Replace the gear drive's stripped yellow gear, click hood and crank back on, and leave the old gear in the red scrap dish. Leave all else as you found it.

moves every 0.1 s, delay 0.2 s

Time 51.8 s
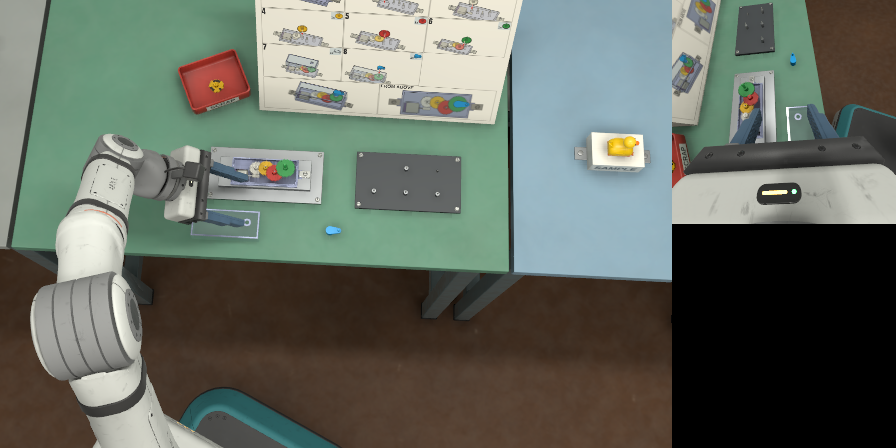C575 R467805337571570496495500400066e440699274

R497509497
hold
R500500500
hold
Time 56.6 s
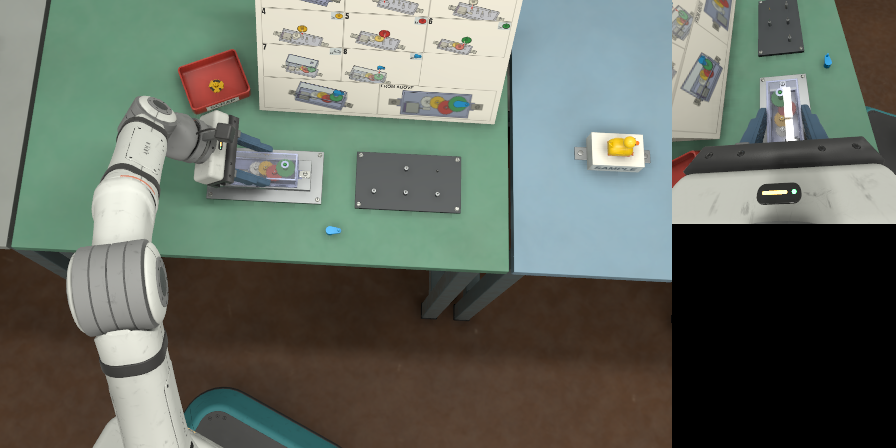C575 R478810355571571496495500400048e445709286

R500504500
hold
hold
hold
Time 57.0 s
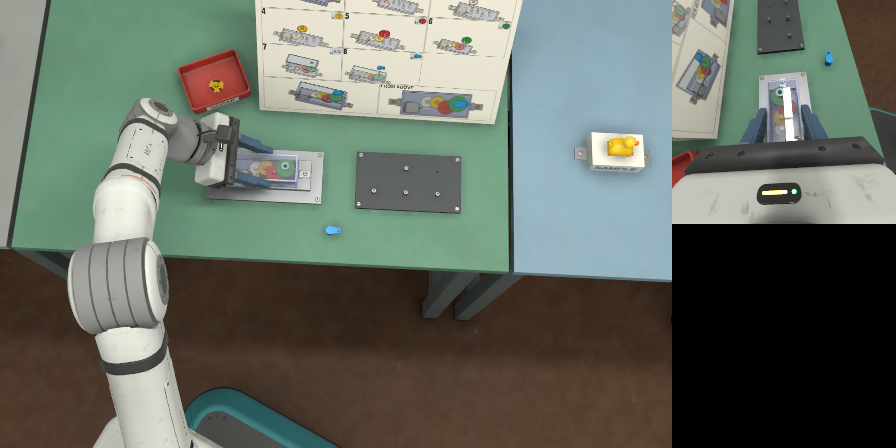C575 R478812355571571496495500400048e445710287

R500504499
R500507499
R500510500
R501513500
R501513500
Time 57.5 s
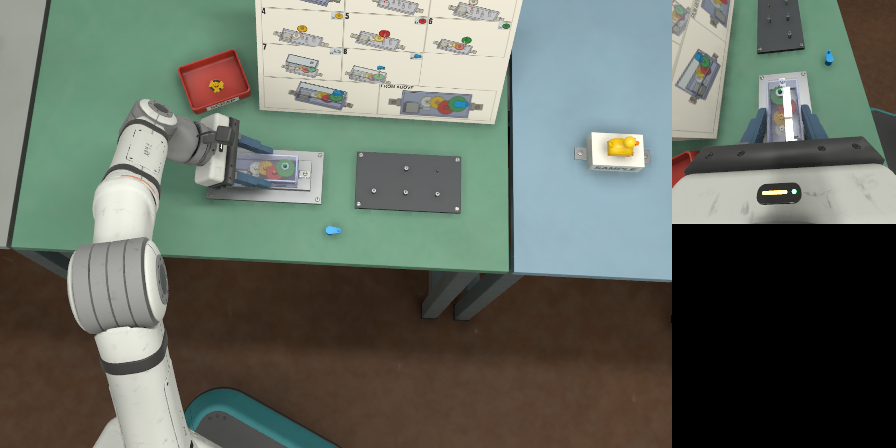C575 R478812355571570496495500400048e445711287

hold
R501509499
R500505499
R500503499
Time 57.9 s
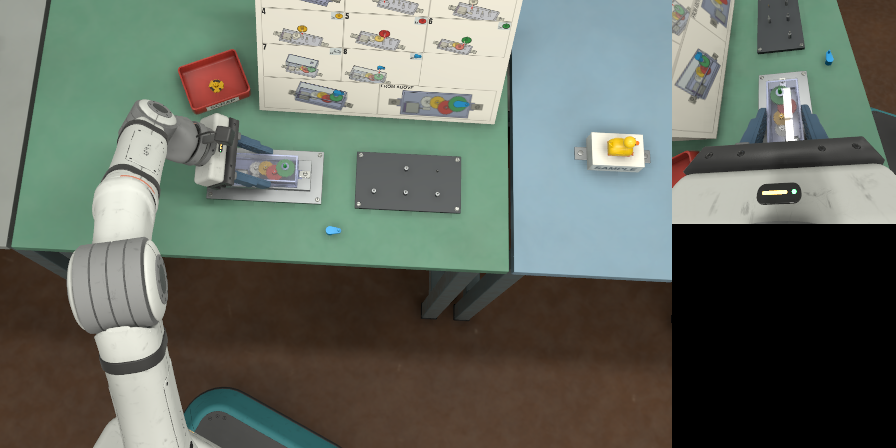C575 R478812355572570496495500400048e445711287

R500500499
R500499500
hold
hold
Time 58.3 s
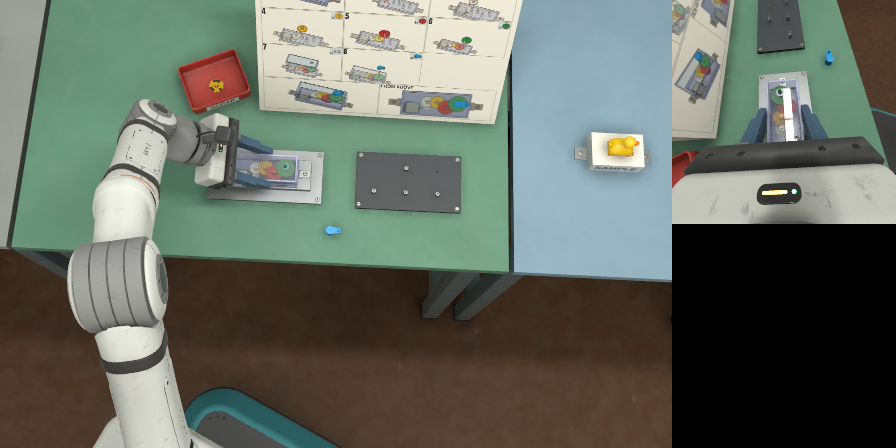C575 R478812355571570496495500400048e445711287

R500499499500500501511
R500500499
hold
hold
hold
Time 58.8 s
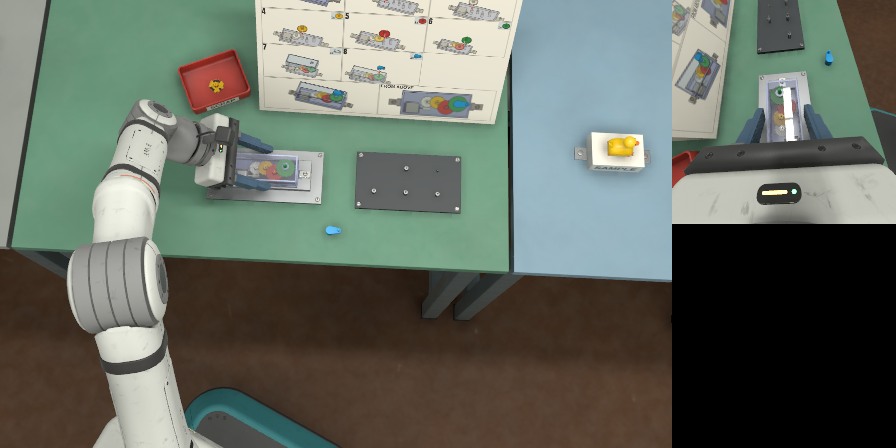C575 R478812355571570496495500400059e445710287

hold
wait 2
R500491500
R501483500500500500471
R505480495
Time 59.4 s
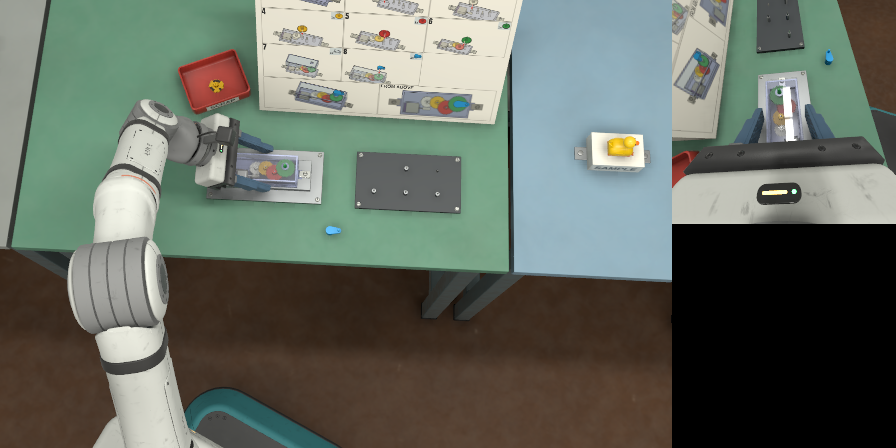C575 R478812355571571496495500400059e445710287

R511483490
R522489480
R532496471
R537503467
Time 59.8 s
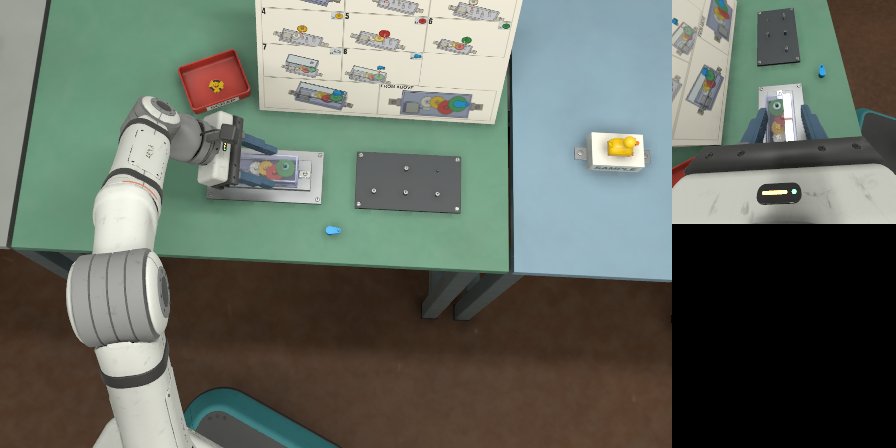C575 R481804352571571496495500400043e447705282

R538508466
R536513468
R532517471
R522518480
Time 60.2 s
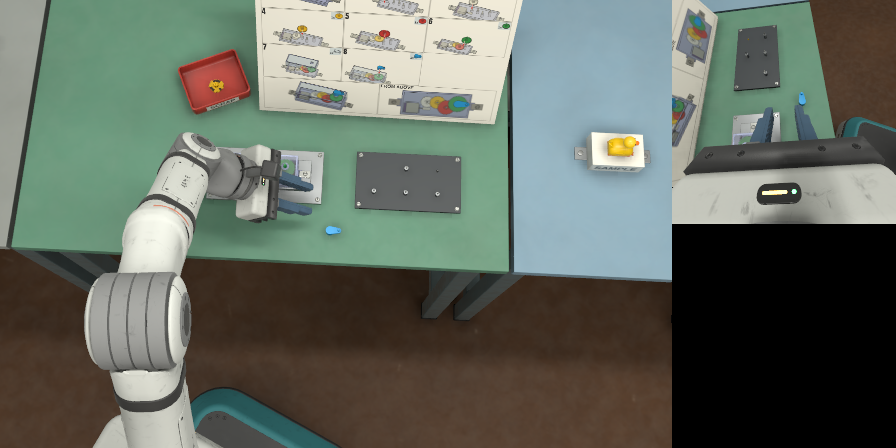C575 R497806337571571496495500400030e454698275

R512515489
R504508496
R501503499
hold
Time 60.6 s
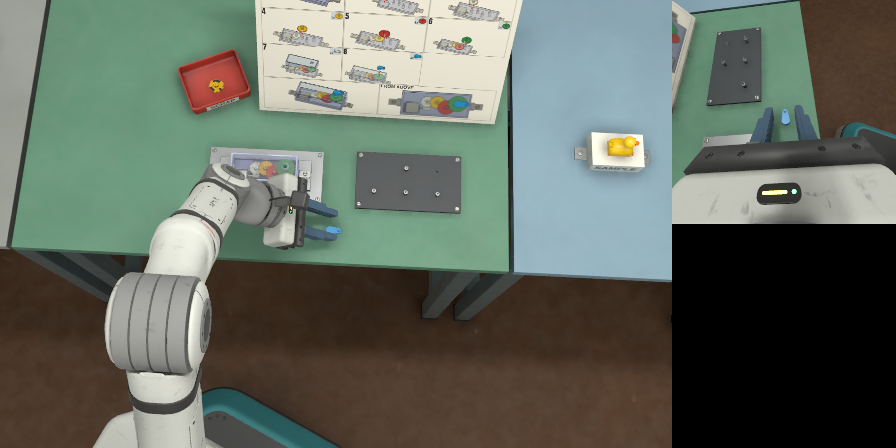C575 R506813329571571496495500400030e459698274

hold
R499499500
hold
hold
hold
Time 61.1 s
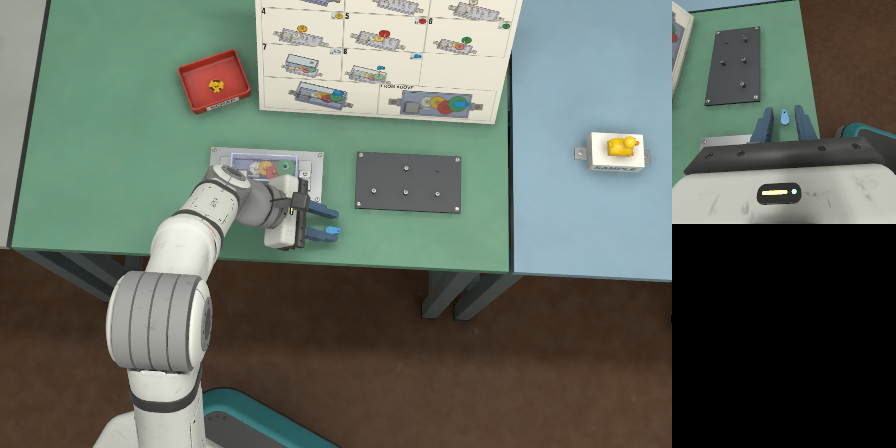C575 R505814329571571496495500400030e460698275

R500508500500500500496
R500515500
R500515500
R500510500
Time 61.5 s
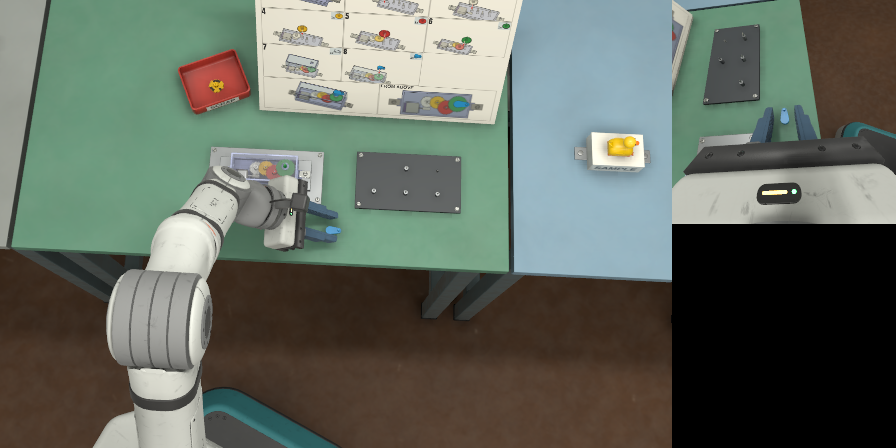C575 R505816329571571496495500400026e460699276

hold
hold
R500500499500500500474
hold
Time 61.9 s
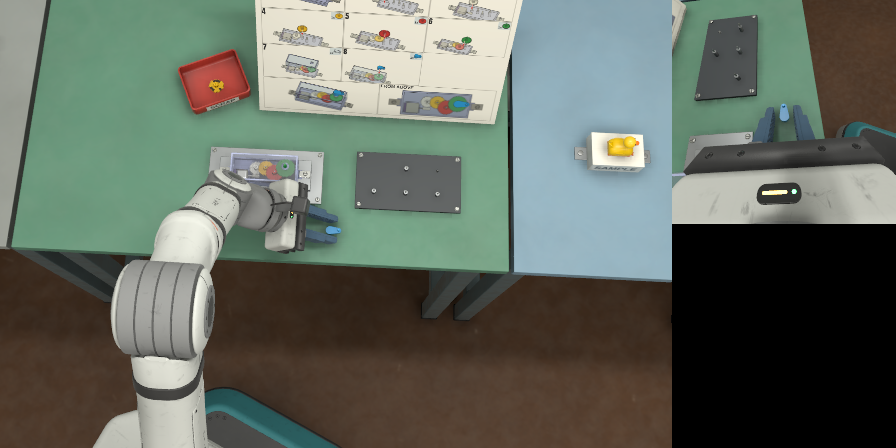C575 R505819329571571496495500400026e460701279

R500500500
hold
hold
hold
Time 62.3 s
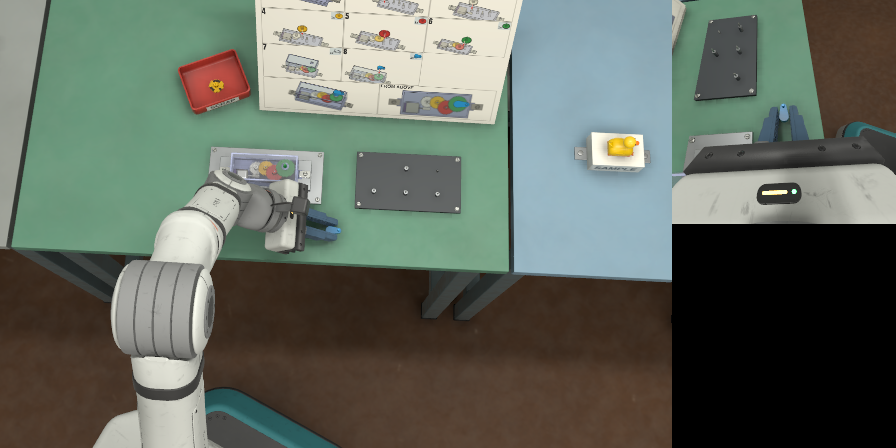C575 R505819329571571496495500400014e460701279

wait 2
R500493500
R499484500
R496474504
R493469510
